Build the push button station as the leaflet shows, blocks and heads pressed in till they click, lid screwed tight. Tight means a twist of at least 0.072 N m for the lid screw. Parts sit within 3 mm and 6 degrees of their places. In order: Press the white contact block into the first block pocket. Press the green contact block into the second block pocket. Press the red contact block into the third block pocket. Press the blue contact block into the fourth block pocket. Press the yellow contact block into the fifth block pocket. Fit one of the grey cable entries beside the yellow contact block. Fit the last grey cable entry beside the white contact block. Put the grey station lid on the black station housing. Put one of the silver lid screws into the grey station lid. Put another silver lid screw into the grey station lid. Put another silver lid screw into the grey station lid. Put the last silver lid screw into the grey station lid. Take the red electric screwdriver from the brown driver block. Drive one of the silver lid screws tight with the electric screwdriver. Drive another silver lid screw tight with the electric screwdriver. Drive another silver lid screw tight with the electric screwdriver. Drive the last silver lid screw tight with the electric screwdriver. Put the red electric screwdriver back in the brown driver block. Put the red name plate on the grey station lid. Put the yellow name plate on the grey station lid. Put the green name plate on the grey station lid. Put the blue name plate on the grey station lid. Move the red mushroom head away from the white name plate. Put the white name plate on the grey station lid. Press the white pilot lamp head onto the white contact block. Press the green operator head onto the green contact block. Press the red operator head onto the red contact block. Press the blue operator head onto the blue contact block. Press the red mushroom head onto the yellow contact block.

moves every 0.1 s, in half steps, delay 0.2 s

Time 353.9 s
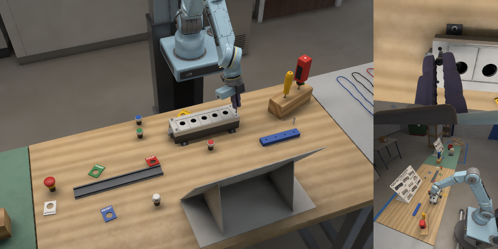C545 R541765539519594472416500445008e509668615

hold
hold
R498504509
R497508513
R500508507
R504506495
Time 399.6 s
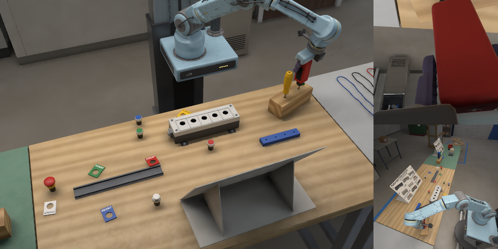C545 R612748583484596521421500439053e553688619

R498426499500502500500
R490428493497510500500
R478444483493524502500
R462466468488542506500
R446486456484558508500
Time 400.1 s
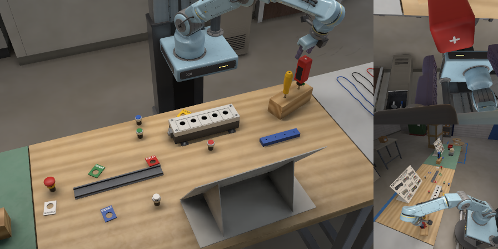C545 R610730582485597520416498446053e552684621

R433498446482570507500
R422500438478582506500
R417500434478588506500
R419500435480590503500
R417500434482590501500e456478494
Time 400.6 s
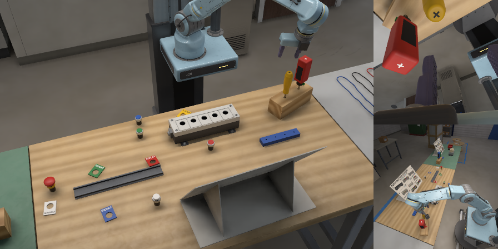C545 R591728566490599511402488513054e541676621

R416500433480592500500
R417500434481592498500
R420500433484590495500
R417500434485590493500
R416500433486592492500
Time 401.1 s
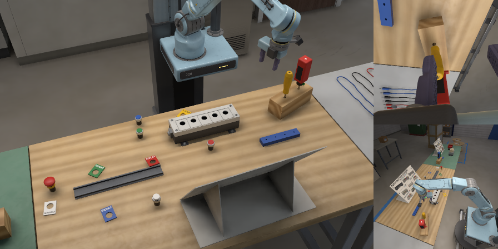C545 R568728548496600500447498585054e532671620

R417500434489590489500
R417502434488590486500
R417508434488590486500
R420518436491586485500
R426534438492582484500
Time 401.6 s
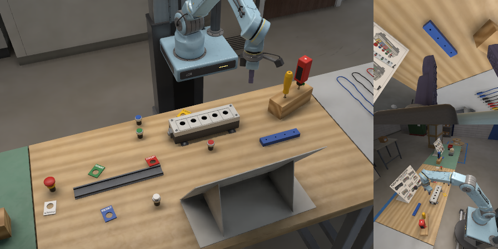C545 R545729530503599489531510594054e526672615

R430554444493578482500
R439570451495566484500
R452584461495552486500
R466590472496538489500
R476592482498526493500
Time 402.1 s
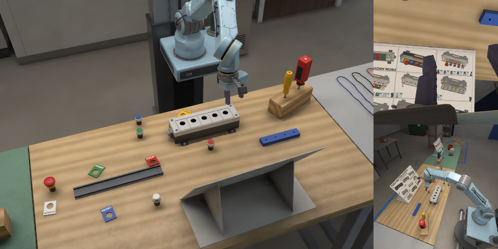C545 R528742516507598481582505557053e523678608

R486592489499516494500
R494586495500508497500
R497572498498504499500
R500552500
R500530503
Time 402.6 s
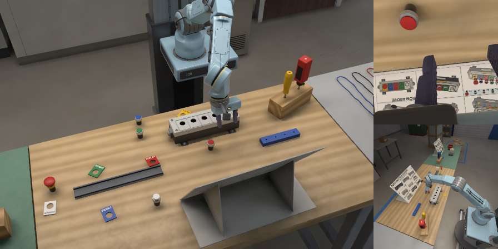C545 R523768512508597478592501540054e524687599

R500512500
R500504500
hold
hold
hold
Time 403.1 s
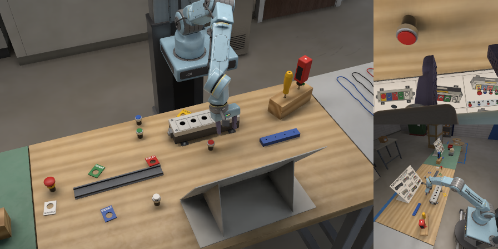C545 R523772512508597478592501540054e524689598

B500499500
B500493500
B500484500
B500472500
B500462500
B500452500
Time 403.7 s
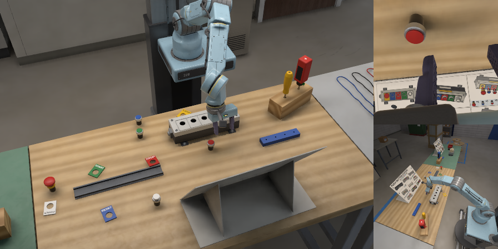C545 R517772510508597478592501540054e518688596

B500445500
B500440500
B500437500
B500436500
B500438500
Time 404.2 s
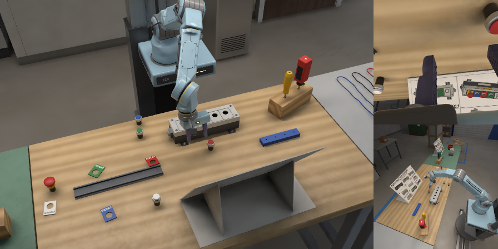C545 R489772500508597478592501540054e489688586

B500442500
B500449500
B500456500
B500466500
B500476500
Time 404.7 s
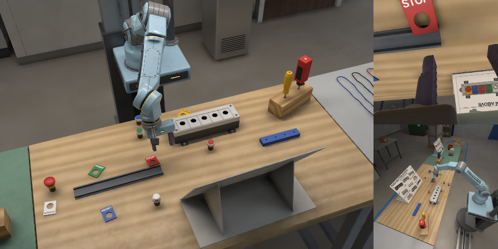C545 R460772490509597478592501540053e461688576

R503500500 B500488500
hold
hold
hold
hold
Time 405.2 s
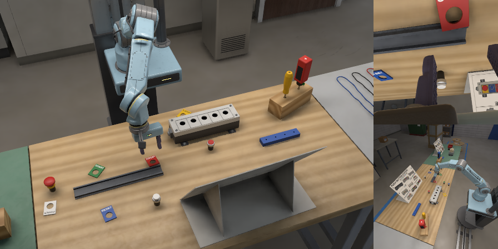C545 R454772488508597478592501540054e454689574

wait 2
R498498499
R497502498
R497528498
R500554500
R500556500
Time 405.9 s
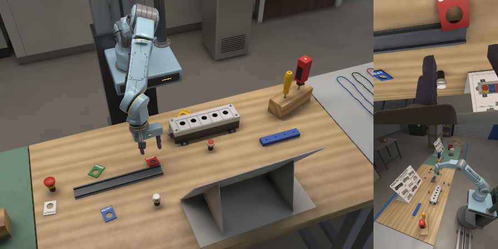C545 R453774488508597478592501540053e454690573

R500540500
R500522500
R500510500
hold
hold
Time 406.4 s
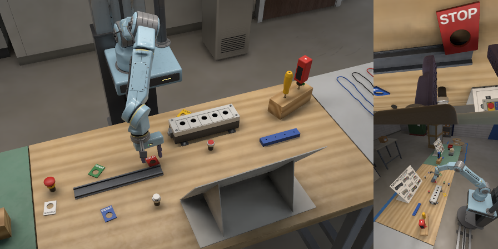C545 R453783488508597478592501540054e455694570

hold
hold
R502500501
R504500501
hold
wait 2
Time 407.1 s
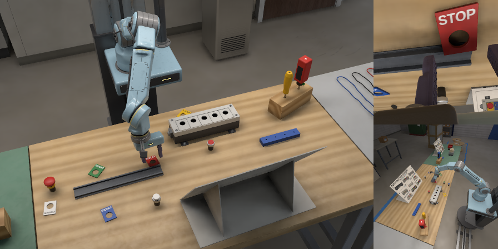C545 R454783488508597478592501540054e455694570

R498516509503498500500
R499530517505498496500
R502530517
R505520509501500498460
R506510505500498500460
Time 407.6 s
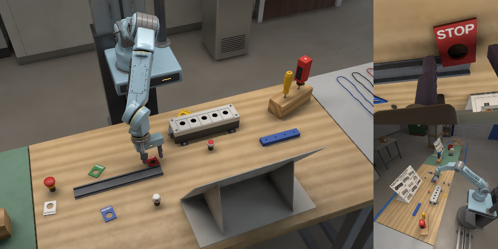C545 R454788490510598480591499541053e454695570

R502504501500498500460
R500500500500500500460
R500500500500500500490
R500500500500500500490
R500496500500500500490
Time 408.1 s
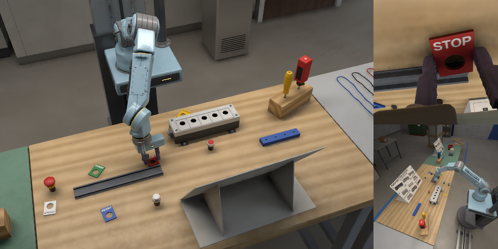C545 R455789491510598480591499542039e455695569

R500474500
R503446502502496501500
R513416510499484504500
R524400518498466509500
R540412530499442512500
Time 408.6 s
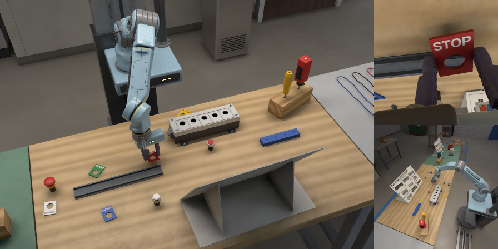C545 R456778492510598481588500547039e455689574

R554440541499420517500
R562470547498410519500
R565488550499408517500
R565500547501408516500
R563500549501408516500
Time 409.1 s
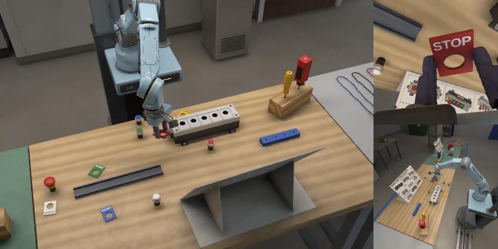C545 R470764503508599485535511593039e456679584

R562500547502410514500e502488514
R563500549502408514500e501490511
R562502547501408511500
R565500550503408510500
R563500546503410510500
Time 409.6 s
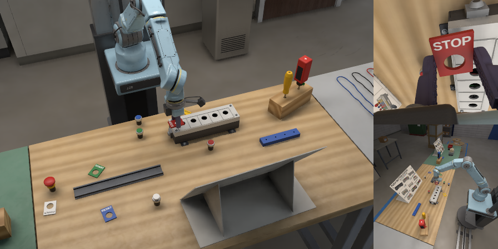C545 R488764516505600491449510585039e457675588

R562500547503408510500
R562500547504408508500
R560500546505410506500
R556500543505420504500
R549502538503428502500
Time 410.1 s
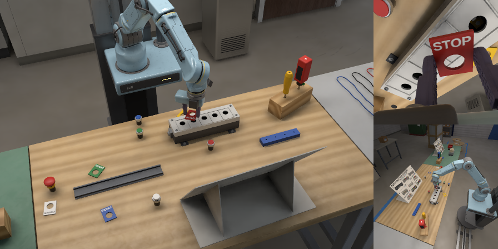C545 R505764529501600497401502516039e460676589

R538516529503444502500
R528530519503458502500
R515534509502478501500
R506530505500492500500
R500520503
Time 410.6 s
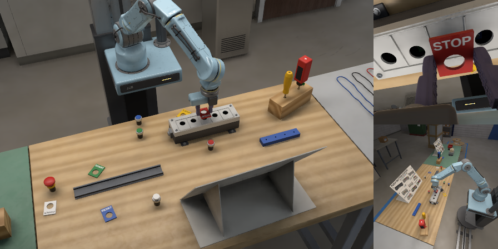C545 R514769536500600500405500469039e464679587

R500510500
hold
hold
hold
R499506502500498503500
R499512502502498504500
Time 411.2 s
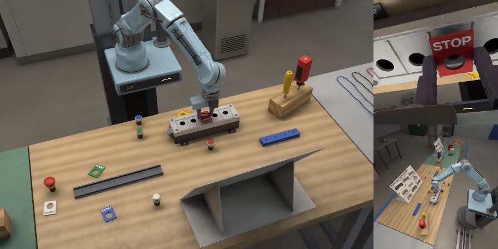C545 R514772536500600500405500468039e465680587

R500514500
R498512499499500502500
R500506500
hold
hold
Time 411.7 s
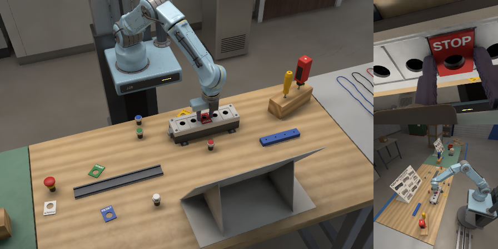C545 R514775536498600500405498467039e466681586

hold
R500502500502500501515
R500502500502500501506
R500502500500500500500
hold
R500500500
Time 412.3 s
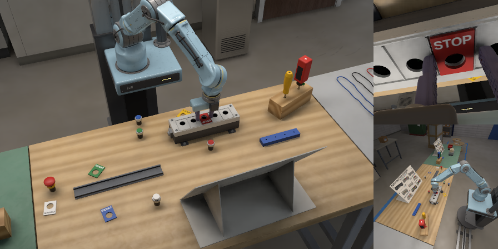C545 R514775536497600500405497467045e466682586

R502498501
R499490504500498500500
R493476510500494497500
R479474524498484496500
R464486543496472492500
R453496562493460490521
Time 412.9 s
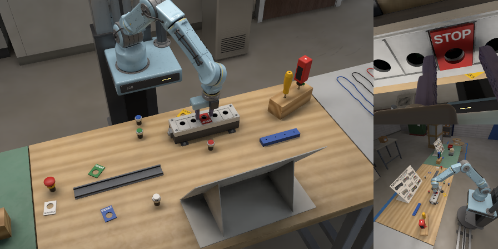C545 R513771538499600500407499464045e463678588

R438498578491450488500
R433506584489446489500
R436516580487450490500
R451536563490460493500
R467558543494474495500
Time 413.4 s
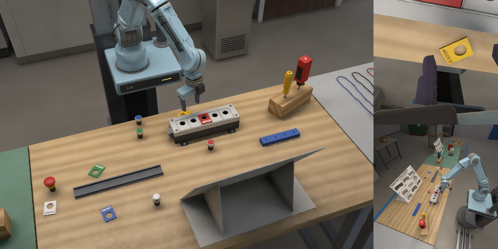C545 R498772557510599493430502428066e447663600

R479562524497484498500
R491546511
R498528503
R500514500500500500500
R500506500
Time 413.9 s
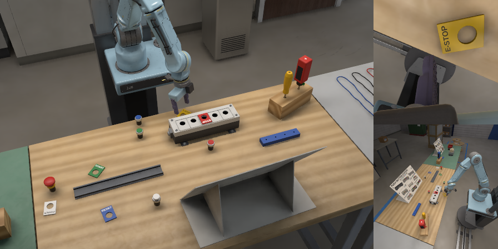C545 R491784566514599491444500417066e449666597

hold
hold
hold
R506512492
R510524487
